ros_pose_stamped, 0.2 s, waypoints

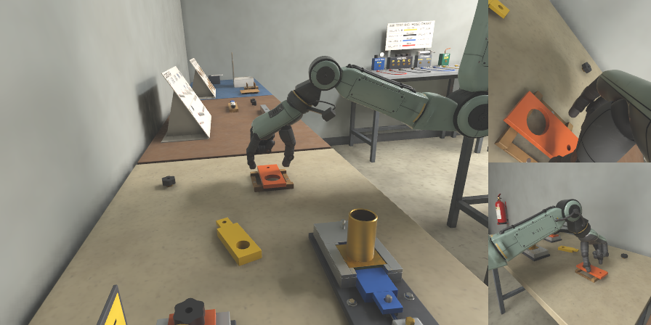R 572 21 51, 10 -24 -97, 96 28 3, 45, tips 20 12 149, 20 100 150, 8 52 89, -13 49 80. Camera 461 799 351, 21 -91 -35, -98 -20 -6
pose: {position: {x: 0.5715, y: 0.0215, z: 0.0514}, orientation: {x: 0.595, y: 0.793, z: -0.066, w: 0.111}}
gripper: {position: 0.0451}
thumb: {thumb_x: 0.0195, thumb_y: 0.0121, thumb_z: 0.1487}
index: {index_x: 0.0200, index_y: 0.1001, index_z: 0.1503}
middle: {middle_x: 0.0082, middle_y: 0.0524, middle_z: 0.0892}
ring: {ring_x: -0.0134, ring_y: 0.0486, ring_z: 0.0797}

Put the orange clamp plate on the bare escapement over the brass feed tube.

pose: {position: {x: 0.5722, y: 0.0219, z: 0.0460}, orientation: {x: 0.593, y: 0.794, z: -0.066, w: 0.113}}
gripper: {position: 0.0465}
thumb: {thumb_x: 0.0195, thumb_y: 0.0112, thumb_z: 0.1487}
index: {index_x: 0.0200, index_y: 0.1003, index_z: 0.1503}
middle: {middle_x: 0.0082, middle_y: 0.0524, middle_z: 0.0894}
ring: {ring_x: -0.0133, ring_y: 0.0486, ring_z: 0.0790}
